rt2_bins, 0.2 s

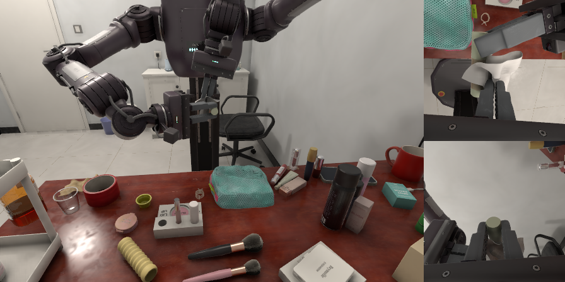R 432 -5 251, -42 91 -3, 0 -4 -100, 18. L 374 -17 264, 1 -25 -97, -1 -97 25, 3. Base. Camera 960 -52 428, -89 8 -45, 9 100 -1

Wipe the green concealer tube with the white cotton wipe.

0 130 128 127 128 128 128 255 131 124 128 128 128 128 242 128 128 128
